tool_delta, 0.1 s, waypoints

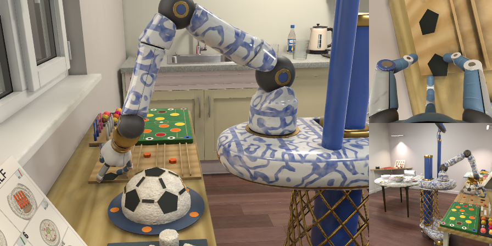R -256 499 1063, -42 75 51, 48 66 -58, 60, tips 0 -38 146, 33 19 147, -33 19 146. Base. Camera 536, -1 31 95, 100 2 0

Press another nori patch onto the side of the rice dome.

R500502501500499499488t500505500i496498500m504498500 B501501500
